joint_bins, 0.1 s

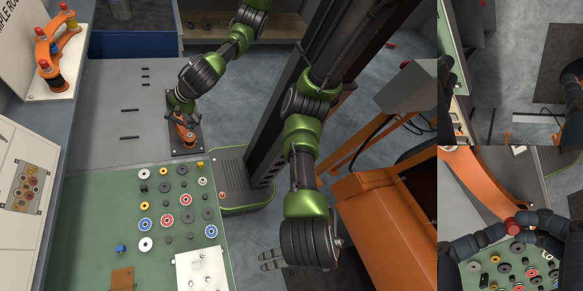R joints -51 1 95 -32 -83 -110, 375 64 97, -9 3 -100, -94 32 9, 7, tips 0 -12 128, 12 13 131, -12 12 130. L joints 64 -8 109 -40 -108 -77, 161 541 130, 3 8 -100, -100 7 -2, 126, tips 0 75 145, 12 -74 147, -12 -74 147. Torso joints 825. Base. Camera 419 519 702, -21 -49 -84, -97 20 12

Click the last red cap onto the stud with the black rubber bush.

126 130 125 128 128 131 0 128 128 128 128 128 128 128 128 128 128 128 128 128 128 128 255 128 128 128 128 128 128 128 128 128 128 128 128 128
